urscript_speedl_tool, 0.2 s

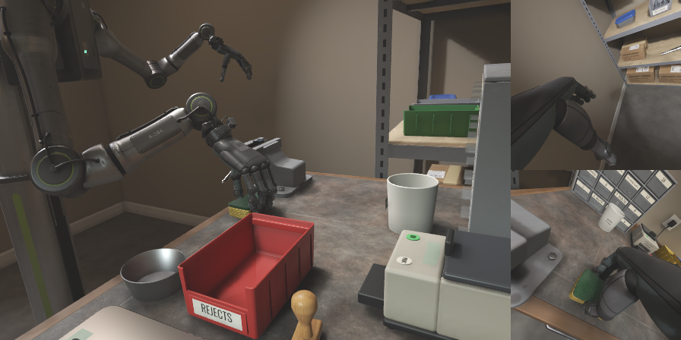R -27 312 796, 1 100 0, 85 -1 -53, 49, tips 19 20 149, 25 87 150, 5 86 149, -15 82 145, -33 83 130. L -99 48 1775, 0 100 0, -97 0 -23, 114, tips 18 13 147, 25 -124 148, 5 -124 149, -15 -125 145, -33 -123 122. Camera 337, -2 28 96, 100 8 0

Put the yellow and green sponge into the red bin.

speedl(in_tool([-0.001, -0.002, -0.113, 0.00, 0.00, 0.00]), a=5) # right
rq_move(178) # right
set_thumb([0.000, 0.000, 0.000]) # right
set_index([0.000, 0.000, 0.000]) # right
set_middle([0.000, 0.000, 0.000]) # right
set_ring([0.000, 0.000, 0.000]) # right
set_little([0.000, 0.000, 0.000]) # right
speedl(in_tool([0.000, 0.000, 0.000, 0.00, 0.00, 0.00]), a=5) # left
rq_move(0) # left
set_thumb([0.000, 0.000, 0.000]) # left
set_index([0.000, 0.000, 0.000]) # left
set_middle([0.000, 0.000, 0.000]) # left
set_ring([0.000, 0.000, 0.000]) # left
set_little([0.000, 0.000, 0.000]) # left
